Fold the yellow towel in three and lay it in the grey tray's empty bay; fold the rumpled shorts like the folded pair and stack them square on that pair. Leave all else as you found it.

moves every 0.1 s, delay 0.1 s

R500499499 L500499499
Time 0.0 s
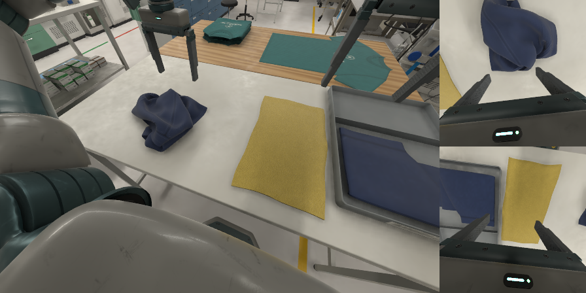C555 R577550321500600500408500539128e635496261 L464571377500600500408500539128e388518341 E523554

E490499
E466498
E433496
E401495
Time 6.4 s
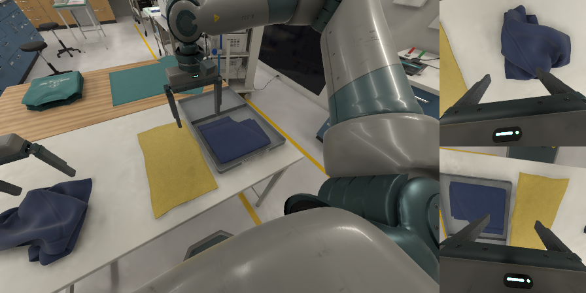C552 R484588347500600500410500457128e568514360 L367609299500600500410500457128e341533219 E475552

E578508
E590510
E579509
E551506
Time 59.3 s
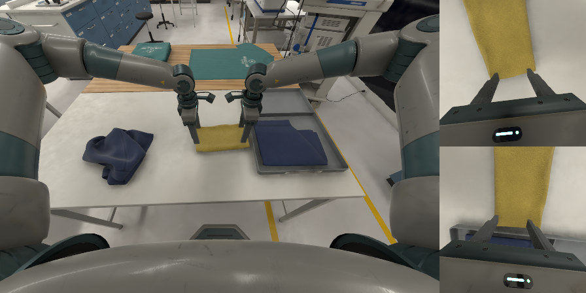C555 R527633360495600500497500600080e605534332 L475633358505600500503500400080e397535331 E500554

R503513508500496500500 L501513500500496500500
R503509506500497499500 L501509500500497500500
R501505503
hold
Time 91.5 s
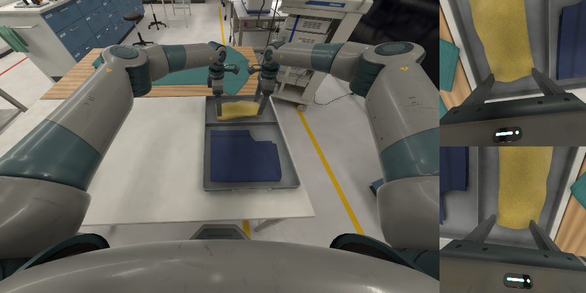C555 R551633407495600499496501600096e597546336 L499632407505600500503500400106e442550342 E500554

R494472495 L493473494
R493477494 L492477493
R494482495 L493483494
R495487496 L495487495
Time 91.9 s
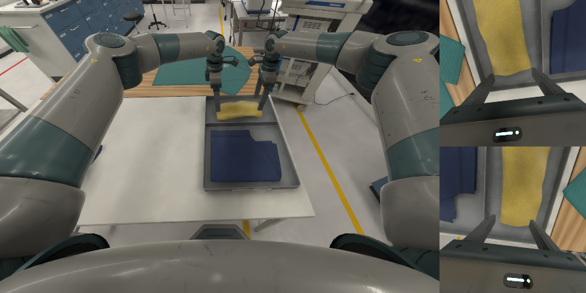C555 R549623406495600499496501600096e598540335 L497623405505600501503501400106e437543342 E500554

R497492497 L496492496
hold
hold
hold
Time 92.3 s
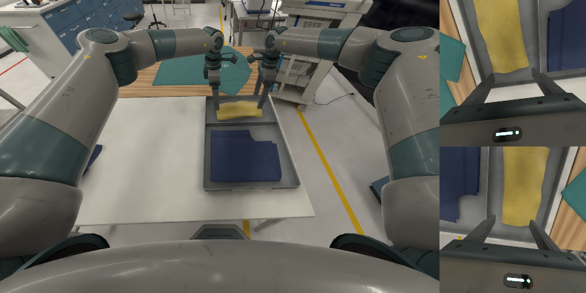C555 R549622405495600499496501600096e598540335 L496621404505600501504501400106e435542342 E500554

R499499500500500500496 L502499499500500499496
R498500501 L504500500
R497501503500500502496 L508501501500501498496
R496502504500500503500 L511503503500501497500
R496504505500501504496 L514505504500500495496
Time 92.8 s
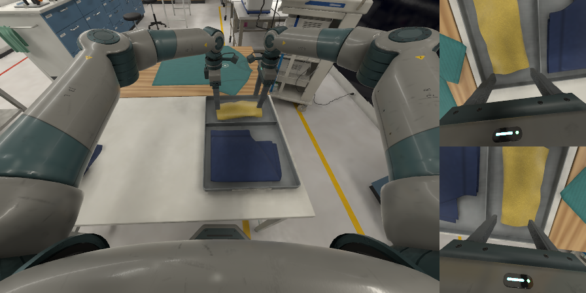C555 R548622406494600499496501600089e597540336 L498622405507600501503500400098e437543342 E500554

R495506506500501505500 L516506504500500494500
R495508506500500506496 L516508504500500494496
R495509505500500506500 L514510503500500494500
R495511503500500505496 L510512502500500495496
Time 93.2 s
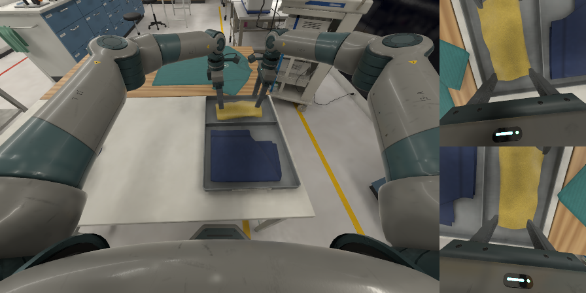C555 R547624409487599498497501600081e597544336 L504624407513599500503500400090e440547342 E500554

R495512502501500504500 L507512502500500496500
R496512501501500502496 L504512500500500497496
R497511500 L502511499
R498509499500500500496 L500508499501500499496
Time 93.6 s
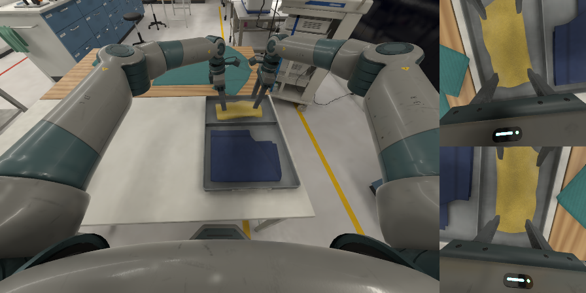C555 R545629410483599499497501600073e597548336 L506629408517598500503499400082e441551342 E500554

R498506499 L499506499
R499504499500500500496 L499504499501500500496
R499503499 L499503498
R499503499500500500496 L499503498500500500496
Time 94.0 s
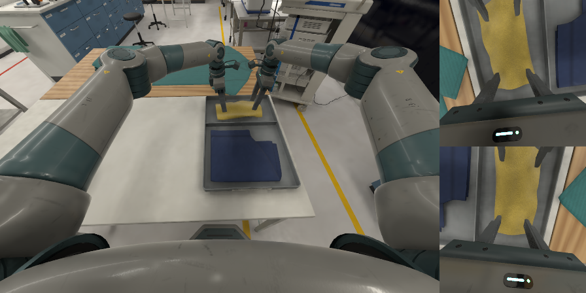C555 R545631410483599499497501600065e596549336 L507631408518598501503500400074e440552342 E500554

R499504498 L499505498
R499506498500500500496 L499507499500500500496
R500508498 L500508499
R500509499500500500496 L500508499500500500496
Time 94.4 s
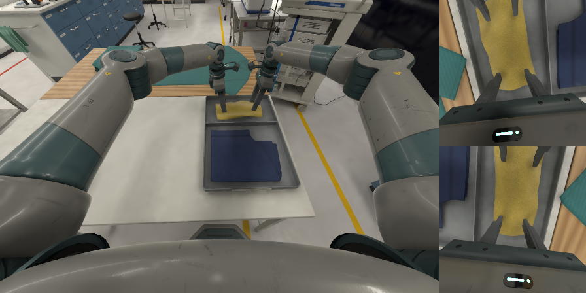C555 R545633410483599498497501600057e596550337 L506633408518598500503500400066e441553342 E500554

R500509499 L500508499
R499507499501500500496 L499507498500500500496
R499506498 L499507498
R499504498500500500496 L499505498500500500496
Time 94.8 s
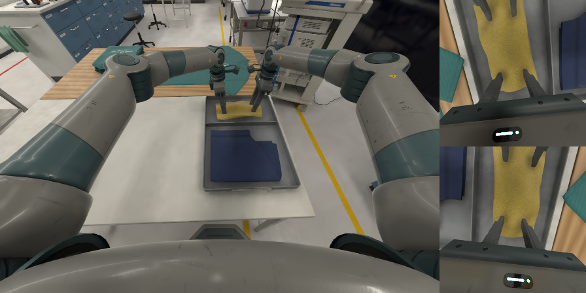C555 R545636410483599499497501600049e596552336 L507636408518598500503500400058e441555342 E500554

R499503499500500500500 L499504498
R499502499500500500496 L499503498500500500496
hold
R500501499500500500496 L499501499500500500496
